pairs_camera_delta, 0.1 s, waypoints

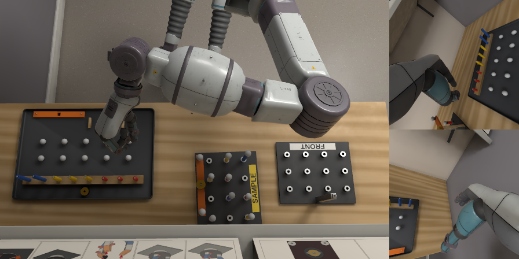R -650 -84 890, -1 27 96, -47 85 -24, 119, tips 21 -14 152, 30 130 154, 6 130 155. L -178 34 957, 24 55 80, 65 -70 29, 3, tips 22 -40 152, 24 -73 153, 9 -55 91. Camera 1154, 0 -27 -96

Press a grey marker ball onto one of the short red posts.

R: position x=+0 y=+0 z=+1 rotation rx=+0.4 ry=+0.0 rz=-0.5 | L: position x=-27 y=+16 z=+61 rotation rx=-1.5 ry=+0.8 rz=+1.3 grip=+12 thumb thumb_x=-1 thumb_y=+8 thumb_z=+2 index index_x=-1 index_y=-10 index_z=+2 middle middle_x=+0 middle_y=+0 middle_z=+2
